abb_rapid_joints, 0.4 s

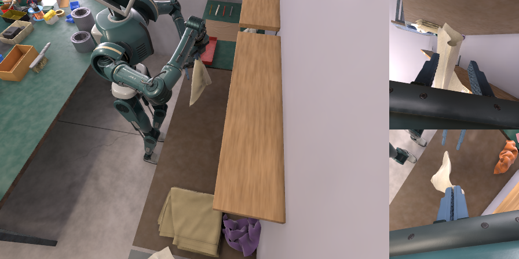R joints 101 32 -73 103 110 -93 -65, 409 -52 1232, 0 30 -95, 64 73 23, 2. L joints 39 64 -82 121 136 -5 -87, 362 76 964, 35 -87 -34, 93 38 0, 50. Torso joints 491. Base. Camera 548 -892 1929, -9 52 -85, 98 18 0
T_ROB_R: MoveAbsJ [100.7,32.5,-72.7,102.8,109.7,-93.1,-65.0], vmax, fine, tool0;
T_ROB_R: g_MoveTo 2.3;
T_ROB_L: MoveAbsJ [39.3,63.8,-82.3,121.4,136.0,-4.5,-87.5], vmax, fine, tool0;
T_ROB_L: g_MoveTo 50.2;
Set_torso [491.1];
Set_base [0.0,0.0,0.0];

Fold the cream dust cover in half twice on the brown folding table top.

T_ROB_R: g_MoveTo 3.6;
T_ROB_L: MoveAbsJ [42.2,62.1,-85.1,120.6,135.1,-4.6,-86.3], vmax, fine, tool0;
Set_base [0.0,-0.1,0.0];
